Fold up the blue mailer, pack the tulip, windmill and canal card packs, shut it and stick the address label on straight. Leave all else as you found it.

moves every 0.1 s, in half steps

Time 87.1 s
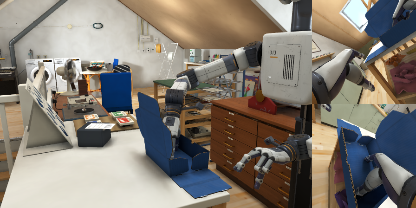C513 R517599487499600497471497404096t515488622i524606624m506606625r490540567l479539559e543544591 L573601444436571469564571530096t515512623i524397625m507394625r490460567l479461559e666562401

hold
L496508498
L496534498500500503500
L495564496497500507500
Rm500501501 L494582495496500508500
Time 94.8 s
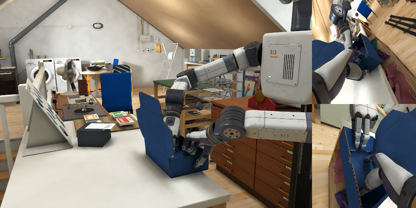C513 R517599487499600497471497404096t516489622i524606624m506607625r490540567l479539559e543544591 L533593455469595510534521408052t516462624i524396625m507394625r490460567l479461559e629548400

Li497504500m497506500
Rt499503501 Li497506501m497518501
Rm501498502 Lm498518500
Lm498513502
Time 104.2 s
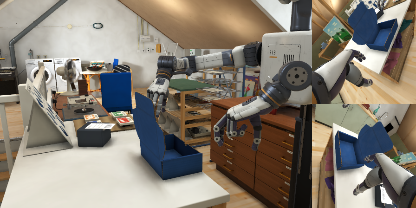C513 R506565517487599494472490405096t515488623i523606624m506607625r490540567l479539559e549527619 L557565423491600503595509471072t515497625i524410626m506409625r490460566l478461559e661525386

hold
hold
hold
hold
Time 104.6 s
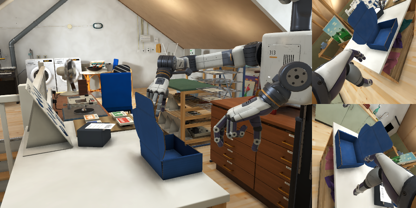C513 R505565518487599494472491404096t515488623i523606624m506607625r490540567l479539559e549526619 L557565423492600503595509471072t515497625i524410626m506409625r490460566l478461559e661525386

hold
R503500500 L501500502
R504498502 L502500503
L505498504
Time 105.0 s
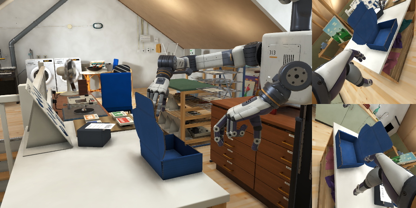C513 R506565518487599494472491404096t515488623i523606624m506607625r490540567l479539559e549526619 L557565423492600503595509471072t515497625i524410626m506409625r490460566l478461559e661525386

hold
hold
hold
hold
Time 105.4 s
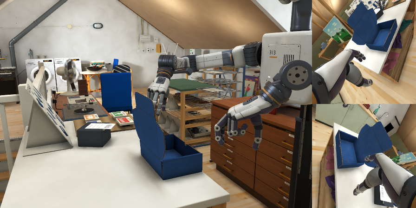C513 R506565518487599494472491404096t515488623i523606624m506607625r490540567l479539559e549526620 L557565424491600503595509471072t515497625i524410626m506409625r490460566l478461559e661525386

R476504539502516499500
R451506580504532499500
R434506608504544499500
R434506605504544499500
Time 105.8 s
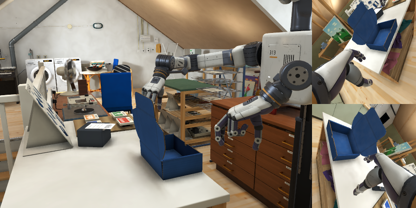C513 R498566531487599499455493411096t515488623i523606624m506607625r490540567l479539559e553525626 L557565424491600503595509471072t515497625i524410626m506409625r490460566l478461559e661525386

R435508602506542498500
R435508602507542500500e520484528 L499502498
R435508602507542500500 Le502496499
R435506602506542501500
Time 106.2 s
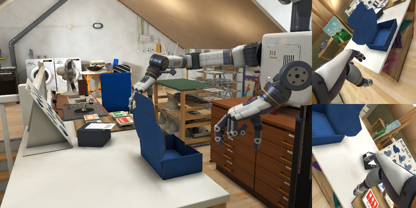C513 R485567552489599506431497428096t515488623i523606624m506607625r490540567l479539559e558523632 L557565424492600503595509471072t515497625i524410626m506409625r490460566l478461559e661525386

R436506604504542499500
R436510604506542501500
R435512602507540500500
R434520598507538500500
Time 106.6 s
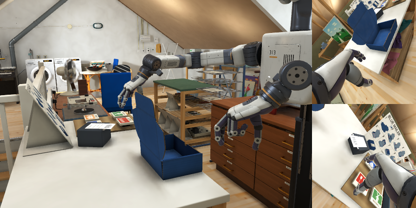C513 R472569573492599513413499450096t515488623i523606624m506607625r490540567l479539559e559522634 L557565424492600503595509471072t515497625i524410626m506409625r490460566l478461559e661524386

R439538587504532499500
R445558575503526500500
R459570556
R472566534
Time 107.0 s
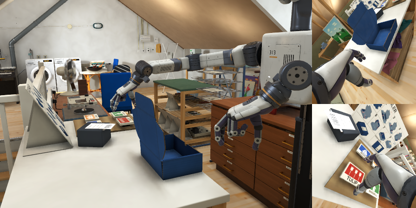C513 R462579589495599516406501467096t515488623i523606624m506607625r490540567l479539559e558525631 L557565424492600503595509471072t515497625i524410626m506409625r490460566l478461559e661524386

R488544514501500502500
hold
hold
hold
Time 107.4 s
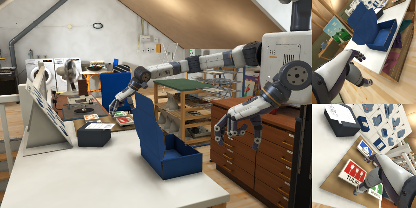C513 R460584591495599516406500467096t515488623i523606624m506607625r490540567l479539559e557527630 L557565424492600503595509471072t515497625i524410626m506409625r490460566l478461559e661524386

hold
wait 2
R498500497
hold
hold
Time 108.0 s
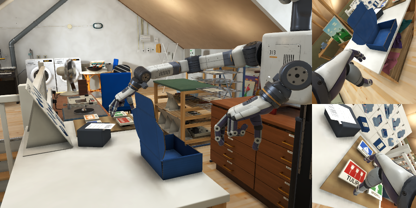C513 R460584590495599516406500467096t515488623i523606624m506607625r490540567l479539559e557527630 L557565424492600503595509471072t515497625i524410626m506409625r490460566l478461559e661524386

hold
R507506495t500506501i500495501m501494500
R510512490
R509524491t500505501i500495501m500495500
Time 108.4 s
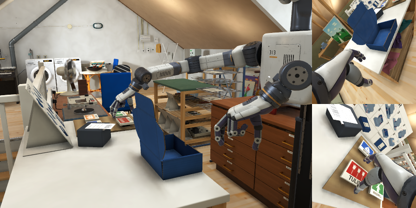C513 R461586589494599516406500467094t515492624i523601625m507602625r490540567l479539559e557528630 L557565424492600503595509471072t515497625i524410626m506409625r490460566l478461559e661524386

R502530496t500508502i500496501m500497501r500500499
R500538500t500500501i500499500m500499500
R500536500t500505502i500497501m500496501r500500499l500500499
R501524502t500510502i500494501m500493500r500500497l501500497
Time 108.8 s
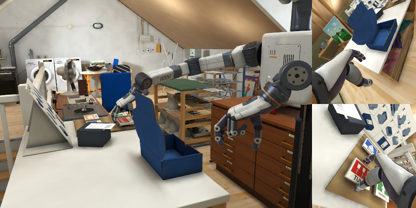C513 R461593589495599516406500467086t515497626i523598626m506598626r490540566l478539559e557530629 L557565424492600503595509471072t515497625i524410626m506409625r490460566l478461559e661524386

Rt500514502i500492501m500492500
Rt500494498i500503499m500503500r500500501l500500501
Rl500500502
Rt500487497i500507499m500507500
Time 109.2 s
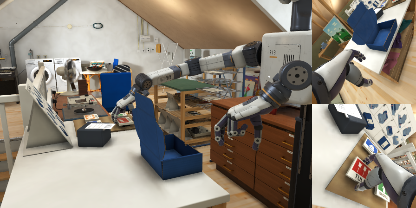C513 R461593589495599516406500467088t515496625i523599626m506599626r490540566l479539559e557530629 L557565424492600503595509471072t515497625i524410626m506409625r490460566l478461559e661524386

Rt500506499i500490500m500489500l500500501
Rt500511500m500489500
Rt500512500m500489499
Rt500509500i500492500
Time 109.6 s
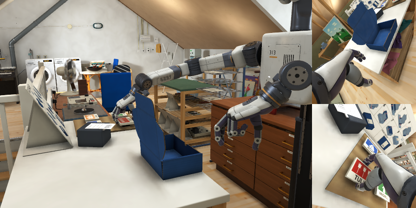C513 R461593589495599516406500467071t515503624i523589626m506589626r490540566l478539559e557530629 L557565424492600503595509471072t515497625i524410626m506409625r490460566l478461559e661524386

Ri500499500m500496499
Rt501525499i499490500m500488499r500500498l501500498
Rt503542494i499482499m499480497r500500497
Rt503545491i499479499m499478496l501500497
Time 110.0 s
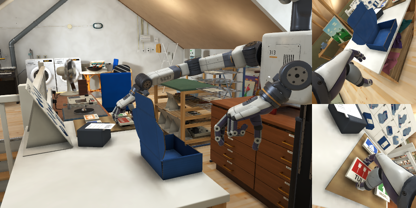C513 R461593589495599516406500467068t515505625i523589626m506589625r490540564l479539558e557530629 L557565424492600503595509471072t515497625i524410626m506409625r490460566l478461559e661524386

R500490500t503545490i499477498m499476495r500500497
R500476500r500500497l501500498
R500458500r500500497l500500498e499482506
R500448500r500500497l500500498e500476507
